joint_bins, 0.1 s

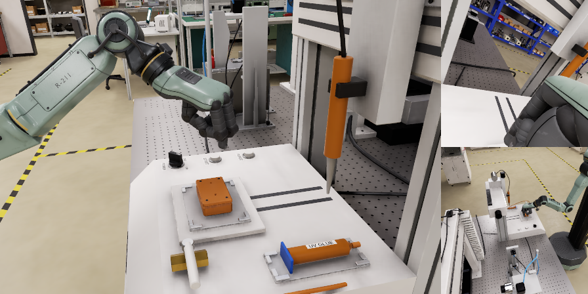R joints -6 10 116 -26 -84 38, 643 -14 193, 22 -1 -98, 79 -59 18, 0, tips 27 53 97, 23 58 149, 8 53 90, -13 49 80. Torso joints 664. Camera 526 -615 472, 17 89 -43, 98 -21 -3

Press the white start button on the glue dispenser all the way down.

120 127 127 128 133 118 0 128 128 128 128 128 128 128 128 128 128 128 128 128
